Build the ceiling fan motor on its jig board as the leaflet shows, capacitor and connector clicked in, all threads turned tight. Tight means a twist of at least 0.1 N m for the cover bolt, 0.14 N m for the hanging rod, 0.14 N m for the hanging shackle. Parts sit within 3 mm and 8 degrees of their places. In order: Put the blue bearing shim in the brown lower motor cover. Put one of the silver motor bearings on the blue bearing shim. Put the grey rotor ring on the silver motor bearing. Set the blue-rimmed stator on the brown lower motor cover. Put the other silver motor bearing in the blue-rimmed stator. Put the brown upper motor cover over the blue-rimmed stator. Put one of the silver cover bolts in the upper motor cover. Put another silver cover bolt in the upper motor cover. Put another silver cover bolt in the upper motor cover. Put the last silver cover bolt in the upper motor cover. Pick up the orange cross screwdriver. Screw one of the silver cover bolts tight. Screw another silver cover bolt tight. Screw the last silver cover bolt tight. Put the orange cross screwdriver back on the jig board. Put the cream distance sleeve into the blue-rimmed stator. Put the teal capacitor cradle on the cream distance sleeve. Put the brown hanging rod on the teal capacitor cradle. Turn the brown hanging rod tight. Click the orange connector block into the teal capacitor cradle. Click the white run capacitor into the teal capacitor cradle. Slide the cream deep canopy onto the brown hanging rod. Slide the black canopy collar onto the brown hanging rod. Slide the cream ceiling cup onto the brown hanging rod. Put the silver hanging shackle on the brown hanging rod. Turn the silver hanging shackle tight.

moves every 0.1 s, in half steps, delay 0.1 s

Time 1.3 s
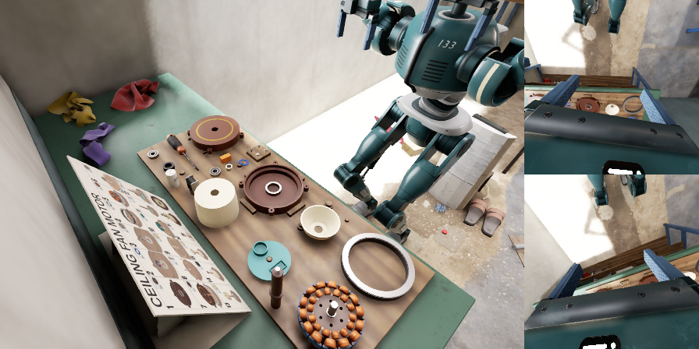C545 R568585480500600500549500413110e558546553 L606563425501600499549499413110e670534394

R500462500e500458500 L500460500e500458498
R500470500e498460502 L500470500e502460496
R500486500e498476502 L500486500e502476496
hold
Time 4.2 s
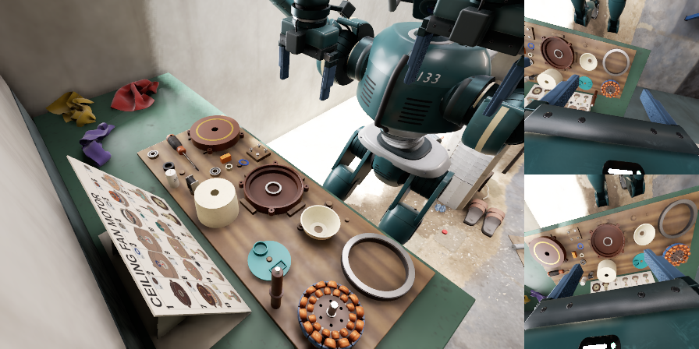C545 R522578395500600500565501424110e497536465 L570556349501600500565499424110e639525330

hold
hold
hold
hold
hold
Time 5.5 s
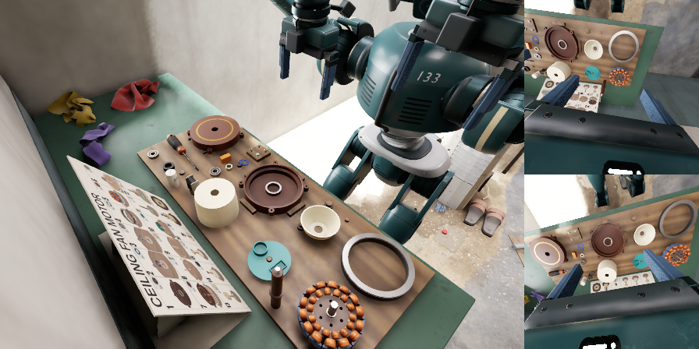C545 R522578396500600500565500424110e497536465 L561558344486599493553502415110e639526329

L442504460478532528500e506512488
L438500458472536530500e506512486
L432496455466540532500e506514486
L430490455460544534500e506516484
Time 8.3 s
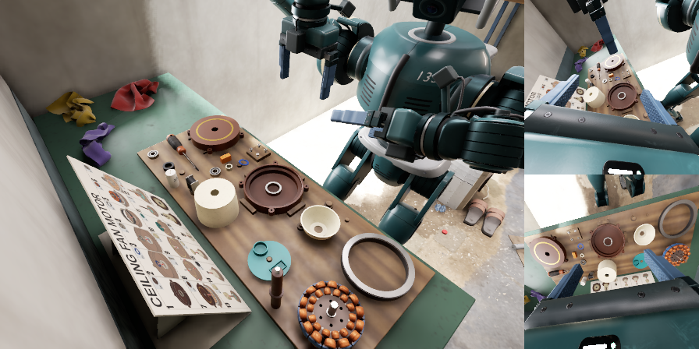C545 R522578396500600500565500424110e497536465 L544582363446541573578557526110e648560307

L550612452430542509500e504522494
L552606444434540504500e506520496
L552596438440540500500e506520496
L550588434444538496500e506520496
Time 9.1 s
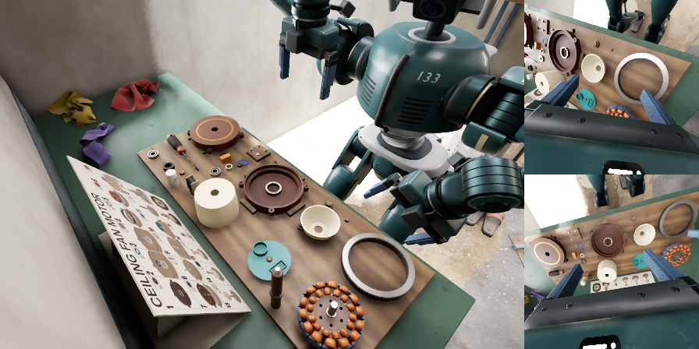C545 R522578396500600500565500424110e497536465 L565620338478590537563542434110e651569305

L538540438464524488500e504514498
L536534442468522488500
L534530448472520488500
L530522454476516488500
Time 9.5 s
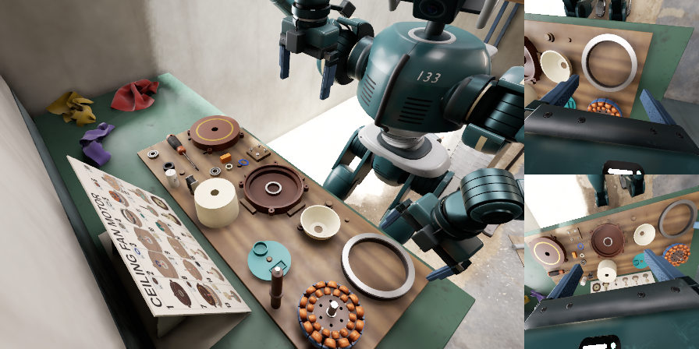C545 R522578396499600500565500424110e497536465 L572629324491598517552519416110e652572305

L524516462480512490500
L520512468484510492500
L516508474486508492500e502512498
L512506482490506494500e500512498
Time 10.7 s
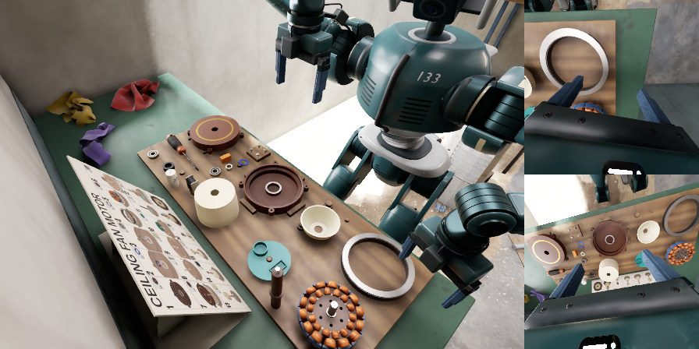C545 R518583398497600498565500424099e495538469 L579637315500600500543500410092e653575305

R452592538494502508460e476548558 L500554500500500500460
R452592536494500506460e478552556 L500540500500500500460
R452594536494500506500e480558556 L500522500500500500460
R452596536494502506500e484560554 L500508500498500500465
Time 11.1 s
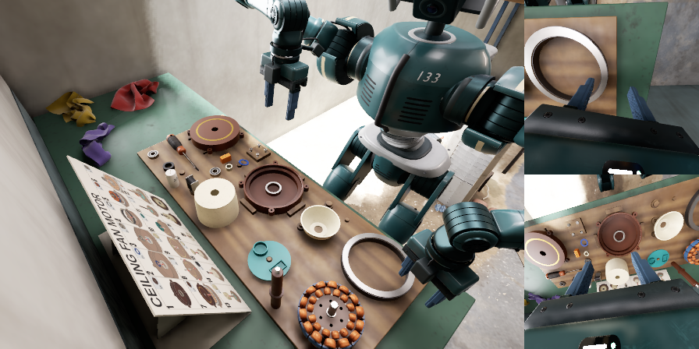C545 R508602406492599493564500423063e490548480 L579647315500600500543500410056e652578304

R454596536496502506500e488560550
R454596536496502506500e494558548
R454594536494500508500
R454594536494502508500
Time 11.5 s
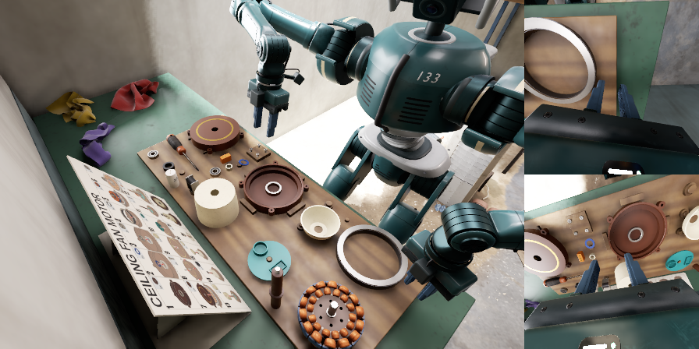C545 R499623414488599490563500423046e488561491 L579648315500600499543499410026e652578304

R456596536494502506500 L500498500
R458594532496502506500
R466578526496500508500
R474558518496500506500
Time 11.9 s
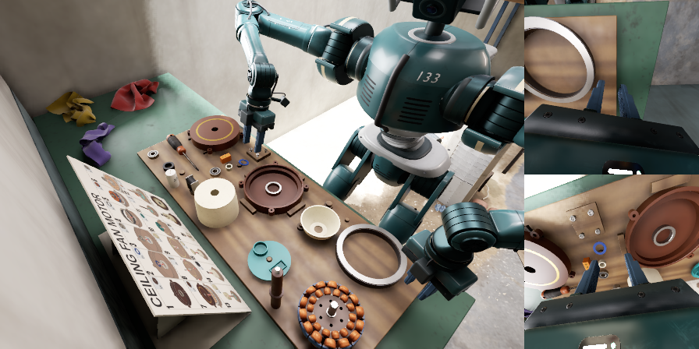C545 R490642421483598487563500422046e489573501 L579647315500600499543499410026e652578304

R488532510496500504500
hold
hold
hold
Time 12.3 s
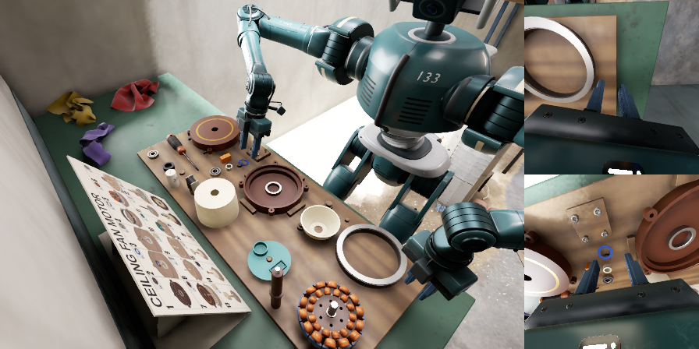C545 R487648423481597484563500422046e490578504 L579647315500600499543499410026e652578304

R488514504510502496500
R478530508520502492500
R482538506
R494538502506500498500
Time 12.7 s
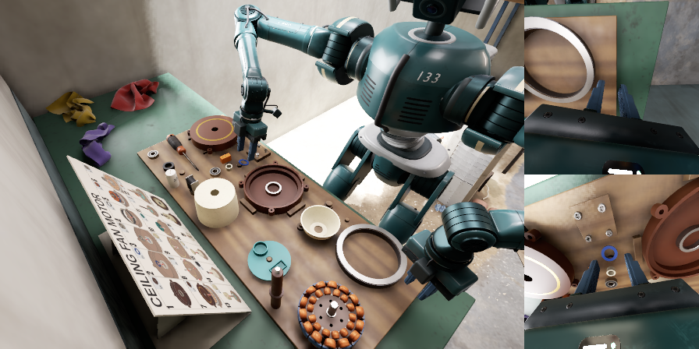C545 R485652424484598493562504422046e488577501 L579647315500600499543499410026e652578304

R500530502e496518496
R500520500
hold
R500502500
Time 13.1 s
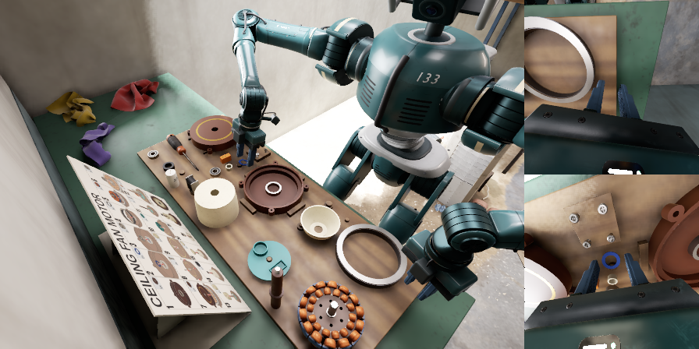C545 R484658424484599494562505422046e487580499 L579647315500600499543499410026e652578304

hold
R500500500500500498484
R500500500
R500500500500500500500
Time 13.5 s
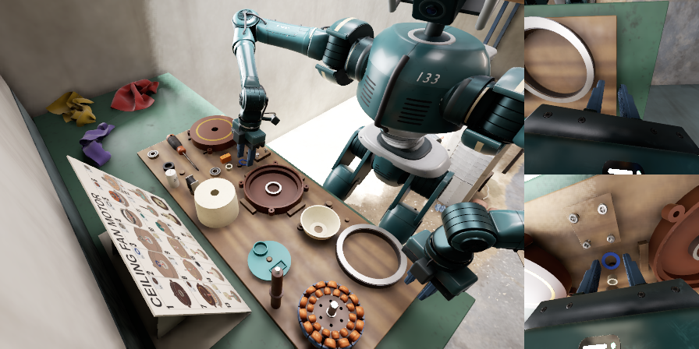C545 R484658424485599494563504422036e487580499 L579647315500600499543499410026e652578304

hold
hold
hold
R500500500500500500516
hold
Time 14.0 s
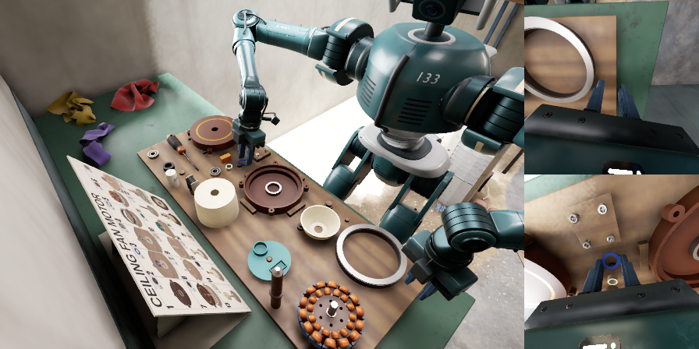C545 R484658424485599494563505422030e487580499 L579647315500600499543499410026e652578304

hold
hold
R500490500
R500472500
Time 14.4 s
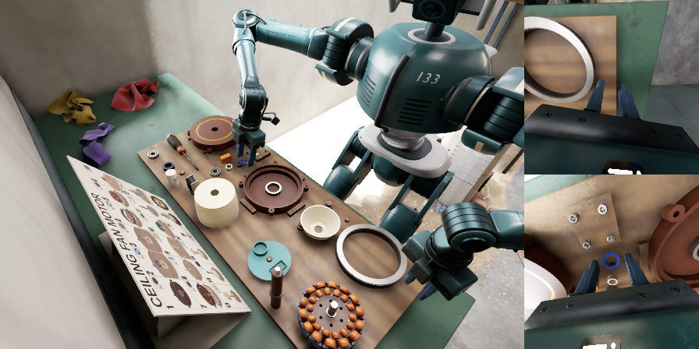C545 R484658424485599494562505422046e487580499 L579647315500600499543499410026e652578304

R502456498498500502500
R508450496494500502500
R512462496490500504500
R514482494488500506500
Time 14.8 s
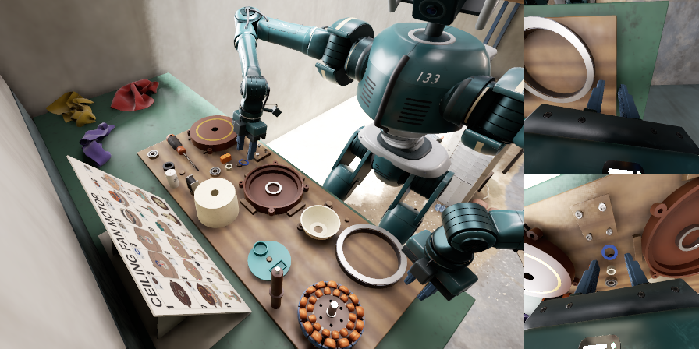C545 R485649424484598491562503422046e488578501 L579647315500600499543499410026e652578304

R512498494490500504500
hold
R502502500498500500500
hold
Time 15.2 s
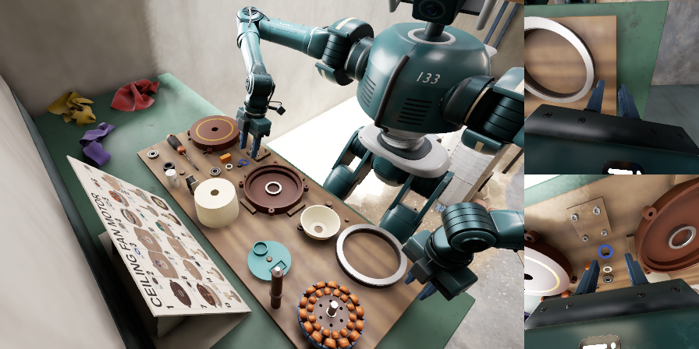C545 R487648423481597485562500422046e490579504 L579647315500600499543499410026e652578304

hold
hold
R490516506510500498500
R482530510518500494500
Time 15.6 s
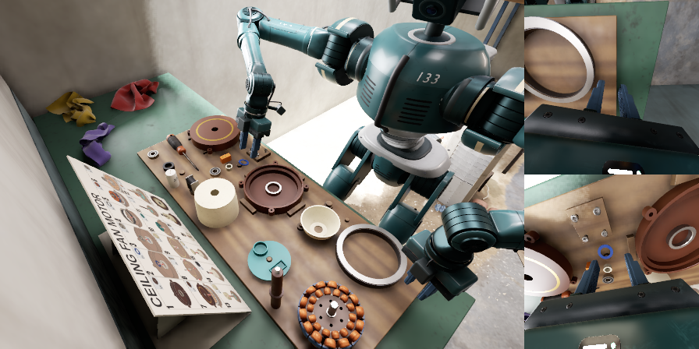C545 R487648423481597486562500422046e490579504 L579647315500600499543499410026e652578304

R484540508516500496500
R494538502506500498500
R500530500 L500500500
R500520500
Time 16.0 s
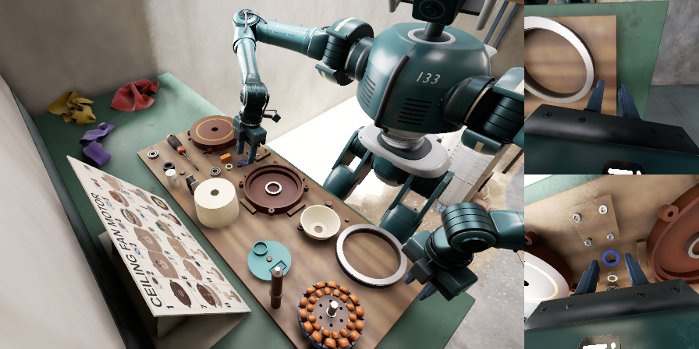C545 R485656424484599494563505422046e487580499 L579647315500600499543499410026e652578304

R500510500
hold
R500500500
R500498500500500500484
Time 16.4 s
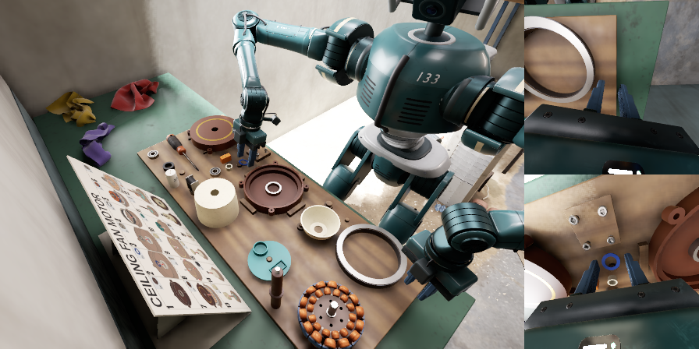C545 R485658424484599494563505422046e487580499 L579647315500600499543499410026e652578304

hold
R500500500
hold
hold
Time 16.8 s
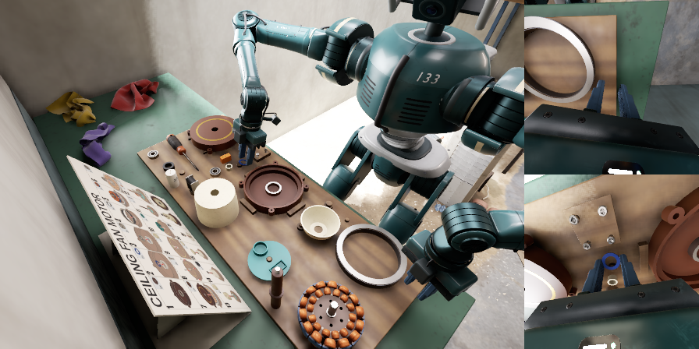C545 R485658424484599494563505422030e487580499 L579647315500600499543499410026e652578304

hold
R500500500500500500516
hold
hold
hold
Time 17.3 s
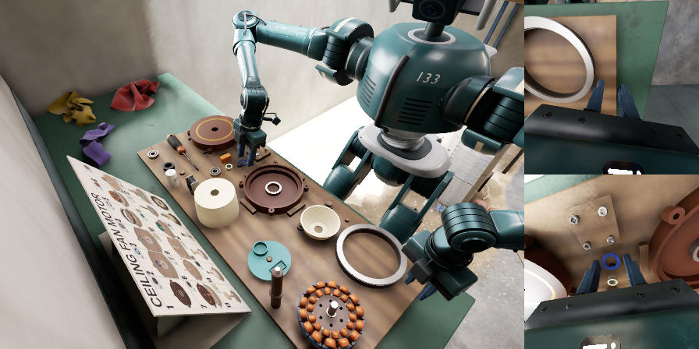C545 R485658424484599494563505422045e487580499 L579647315500600499543499410026e652578304

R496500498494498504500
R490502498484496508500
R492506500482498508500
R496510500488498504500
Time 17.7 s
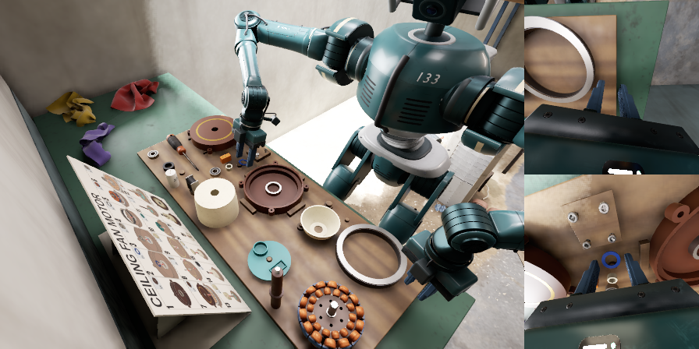C545 R484658424481597487564502423046e488581502 L579647315500600499543499410026e652578304

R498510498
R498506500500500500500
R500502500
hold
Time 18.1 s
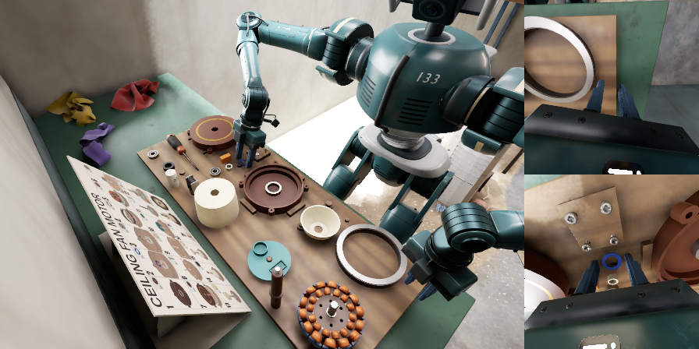C545 R483660424480597484564501423046e489583504 L579647315500600499543499410026e652578304

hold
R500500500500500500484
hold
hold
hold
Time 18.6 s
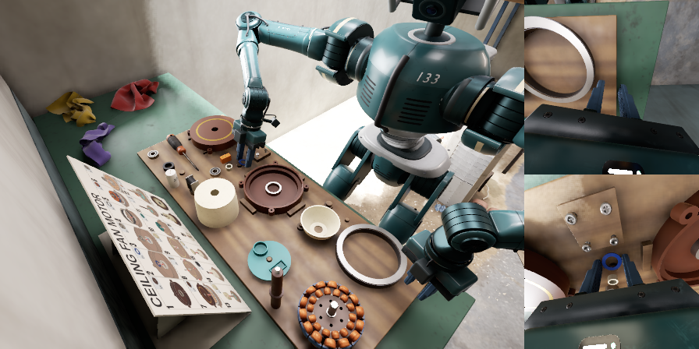C545 R483660424480597484564501423034e489583504 L579647315500600499543499410026e652578304

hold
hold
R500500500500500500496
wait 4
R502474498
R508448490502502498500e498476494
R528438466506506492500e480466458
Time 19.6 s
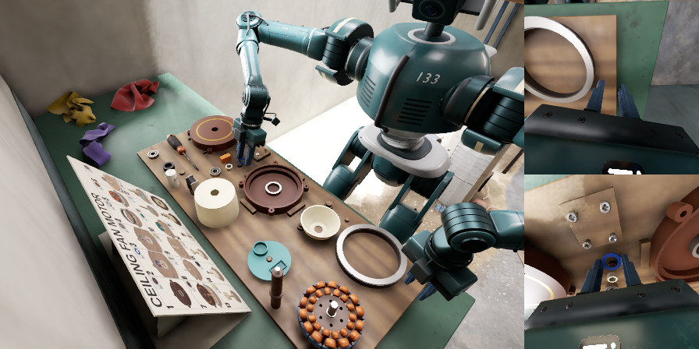C545 R484656424480597484564500423033e490582504 L578647315500600499543499410026e652578304

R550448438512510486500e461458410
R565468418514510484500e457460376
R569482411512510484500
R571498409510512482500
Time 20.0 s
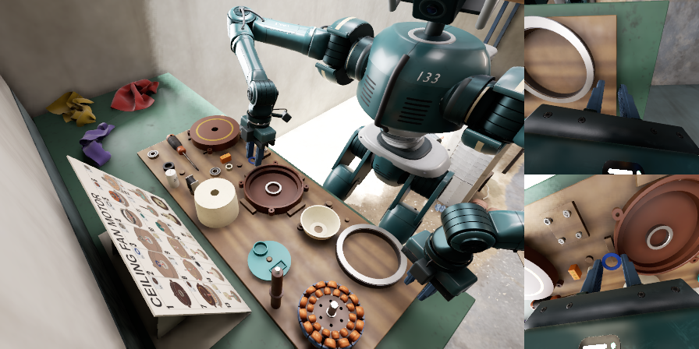C545 R494647410488599493559501419033e483575489 L579648315500600499543499410026e652578304

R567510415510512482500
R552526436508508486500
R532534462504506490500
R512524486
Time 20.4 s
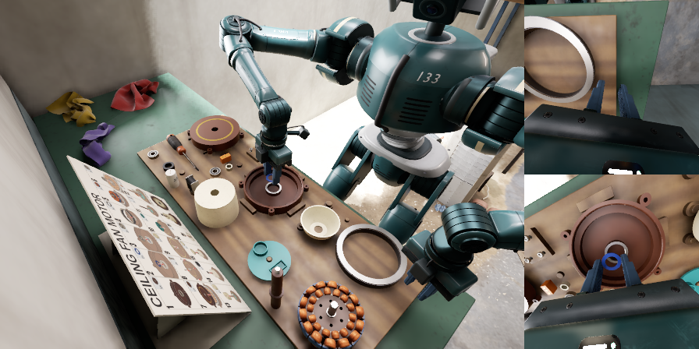C545 R506650395498600500553501415033e480573463 L579647315500600499543499410026e652578304

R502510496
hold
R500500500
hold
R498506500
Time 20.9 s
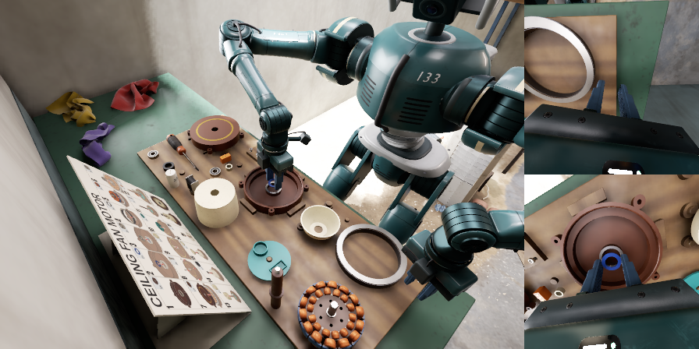C545 R507653394500600500552500414033e480575460 L579647315500600499543499410026e652578304

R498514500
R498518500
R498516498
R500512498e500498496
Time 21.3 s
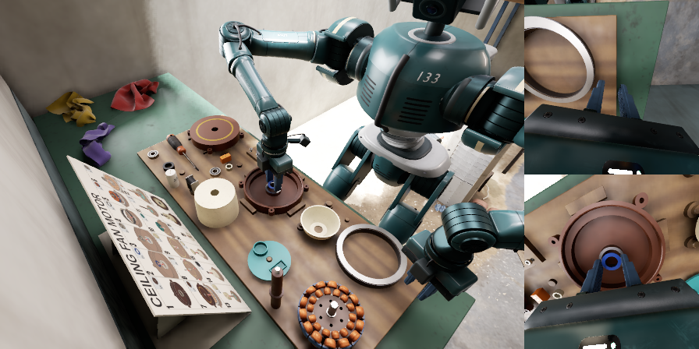C545 R507655394500600500552500415033e480576460 L579647315500600499543499410026e652578304

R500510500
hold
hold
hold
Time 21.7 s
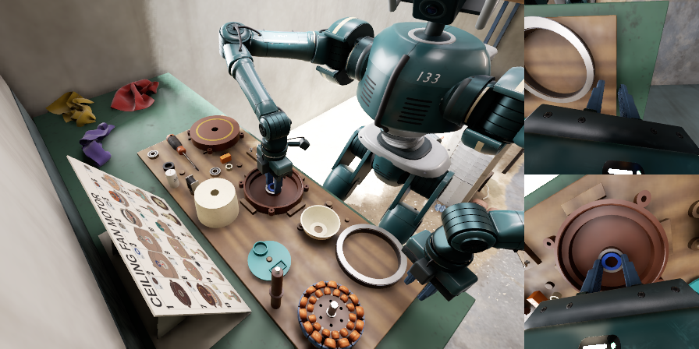C545 R507657394500600500552500415033e480577459 L579647315500600499543499410026e652578304

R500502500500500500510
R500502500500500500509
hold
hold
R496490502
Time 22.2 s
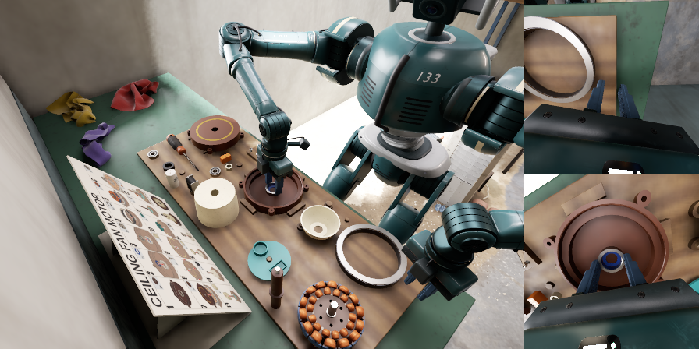C545 R507657394500600500552500415042e480577459 L579647315500600499543499410026e652578304

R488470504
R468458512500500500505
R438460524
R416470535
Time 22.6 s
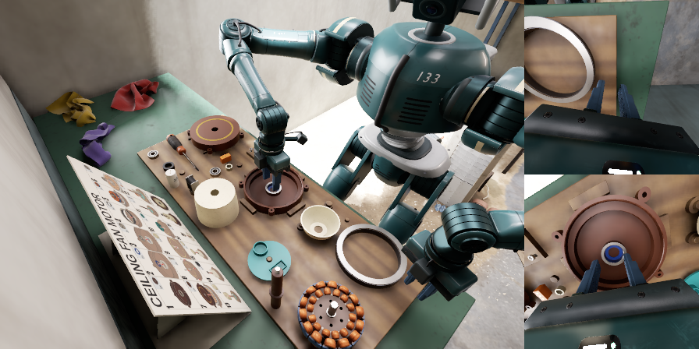C545 R504652395500600500552500415045e480575462 L579647315500600499543499410026e652578304

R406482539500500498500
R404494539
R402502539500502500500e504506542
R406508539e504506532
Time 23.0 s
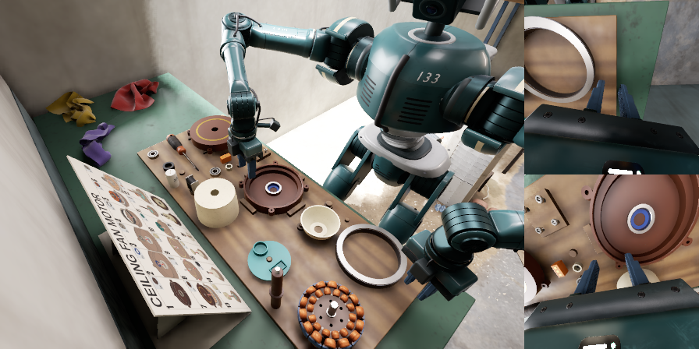C545 R485648402501600500552500414047e480575475 L579647315500600499543499410026e652578304

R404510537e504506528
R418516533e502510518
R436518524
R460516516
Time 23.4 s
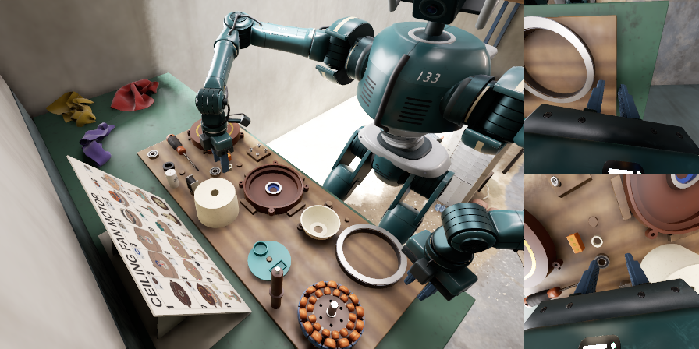C545 R466650410501600500551500414047e481576481 L579647315500600499543499410026e652578304

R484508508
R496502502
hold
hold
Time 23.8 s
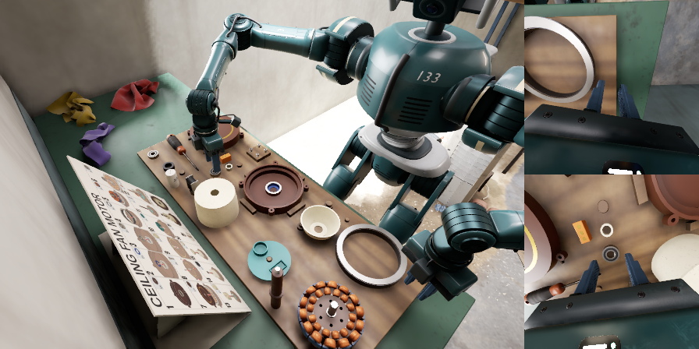C545 R461652412500600500551500414047e481578482 L579647315500600499543499410026e652578304

R502512500
R504524502500500502500
R502530502
R500526502
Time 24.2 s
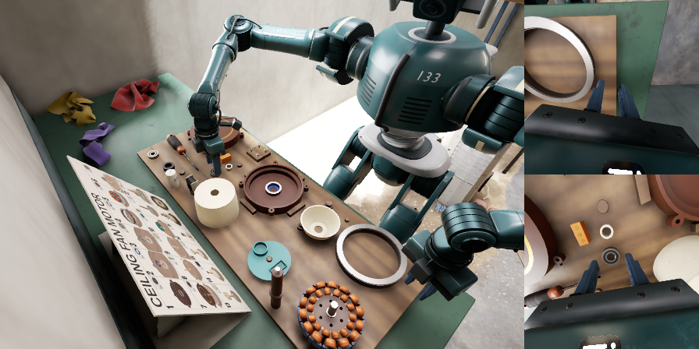C545 R461655413500600500551500414047e481578482 L579647315500600499543499410026e652578304

R500522500
R500518500
R500510500
hold
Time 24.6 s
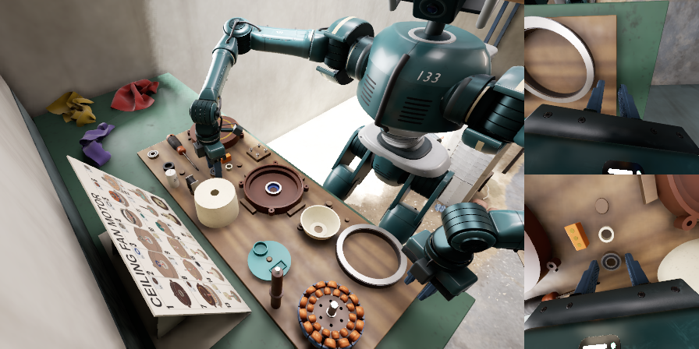C545 R461659413500600500551501414047e481580481 L579647315500600499543499410026e652578304

R500500500
R500500500500500500483
hold
hold
hold
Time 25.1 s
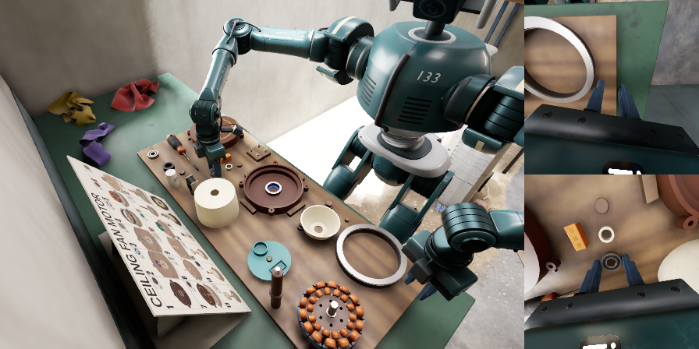C545 R461660413500600500551501414034e481580481 L579647315500600499543499410026e652578304

hold
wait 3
R510476496
R524454490
R550442478
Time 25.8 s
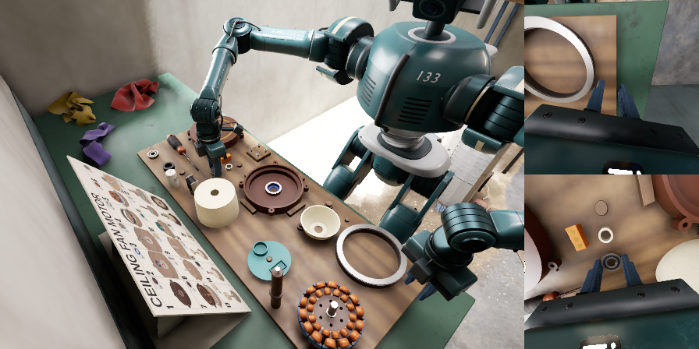C545 R463656412499600500551500414034e481580482 L578647315500600499543499410026e652578304

R576448469e500474486
R594456461e500470478
R600466459
R604480457
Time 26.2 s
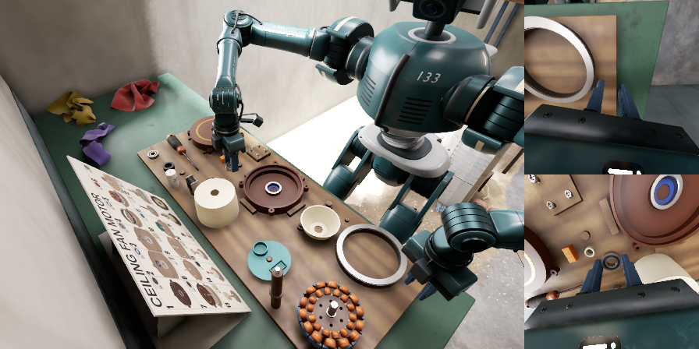C545 R479646405499600500551501414034e481575480 L579648315500600499543499410026e652578304

R604488457
R604504457
R596518461
R566534472e500502444
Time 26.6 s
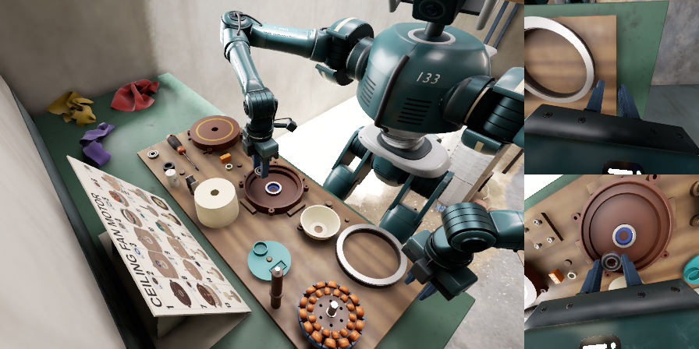C545 R500645397499600500551501414034e480572468 L579647315500600499543499410026e652578304

R534542486e500512464
R512532496
hold
hold
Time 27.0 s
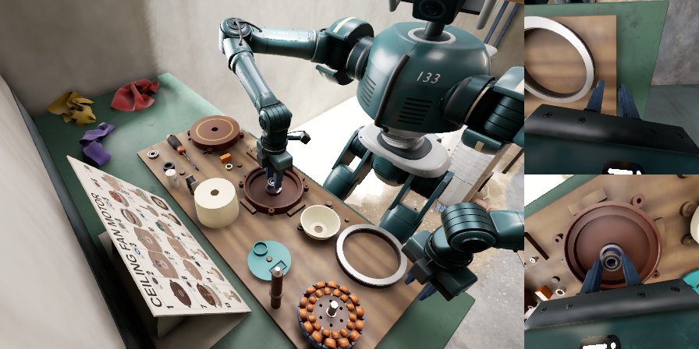C545 R507652394500600500551500414034e480574460 L578647315500600499543499410026e652578304

hold
R498504498
R498510498
R498514498
R498514500
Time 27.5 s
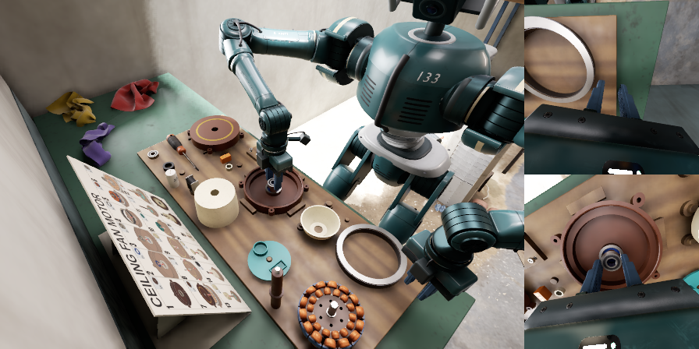C545 R507653393500600500551500414034e480575460 L579647315500600499543499410026e652578304

R498512500
R500512500
R500510500
R500506500
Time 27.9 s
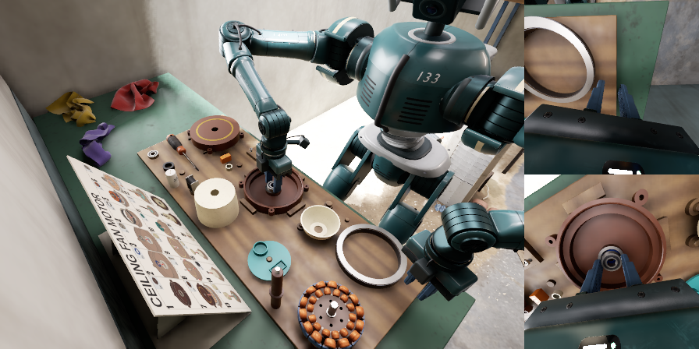C545 R507656393500600500551500414034e480576459 L579647315500600499543499410026e652578304

hold
hold
R500502500500500500510
R500502500500500500509
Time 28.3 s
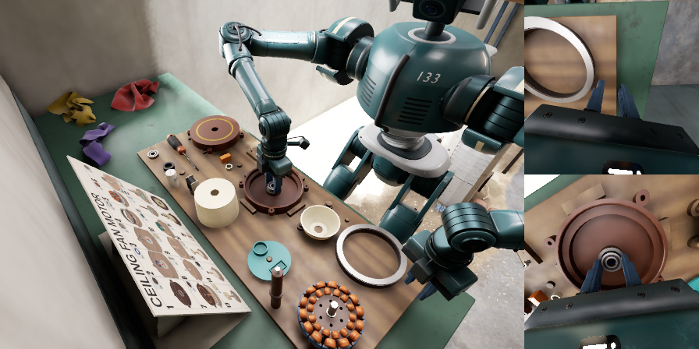C545 R507656393500600500551500414034e480576459 L579647315500600499543499410026e652578304

R500502500
hold
R504488498 L494498510502500500500
R510466492 L484496528
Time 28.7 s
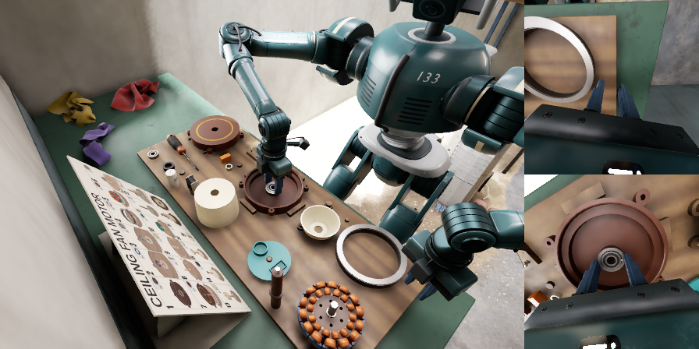C545 R507656393500600500551500414043e480577459 L579647315500600499543499410026e652578304

R530450478500502500483 L476502542
R556450460500504500500 L474512544502498500500
R576460445e519472420 L480516532
R586470437500504500500 L492510516
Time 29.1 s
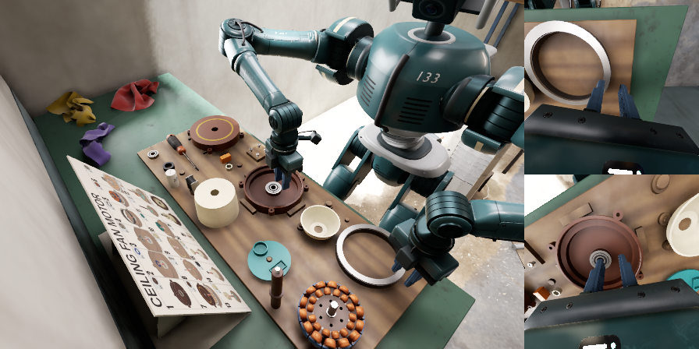C545 R515647387500600500550500413026e481573454 L574649323500600501543500410026e646577303

R588480437500504498500
R590488437500504498500 L500500500
R588494435
R588498435500504500500
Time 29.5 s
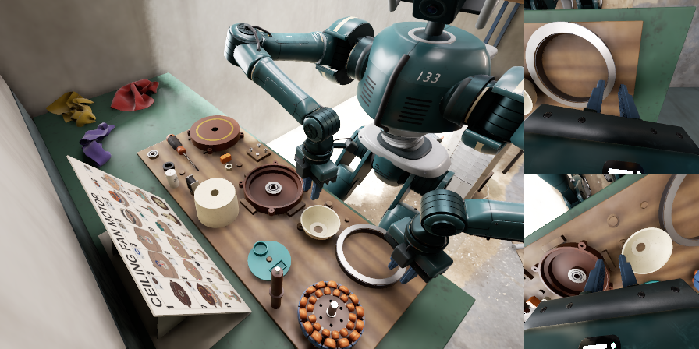C545 R533643374500600500547500412026e488569434 L573649324500600501544501410026e644577302

R588506437500504500500e559502410
R588514437500504500500
R572524447
R554534462498502498500
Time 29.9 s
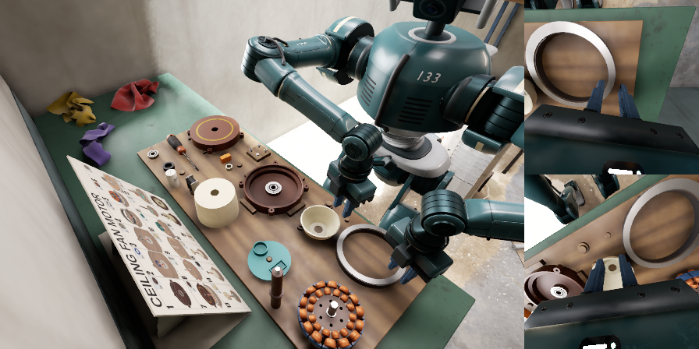C545 R551645361500600501545501411026e499570415 L573649324500600501544501410026e644577302

R528530478
R512516490498502500500
hold
hold
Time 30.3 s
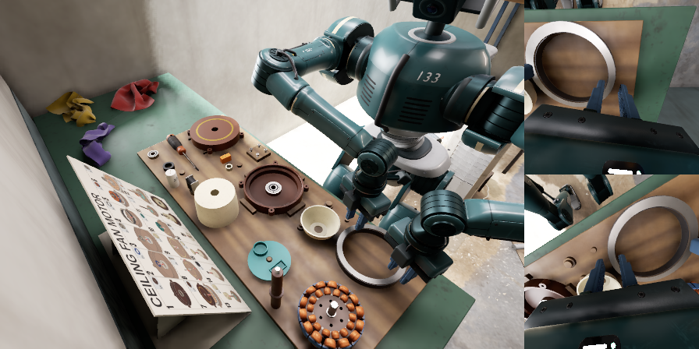C545 R557650357500600500544500410026e506574408 L573649324500600501544501410026e644577302

hold
hold
R496510500 L498510500498500500500
R496520498 L496520500
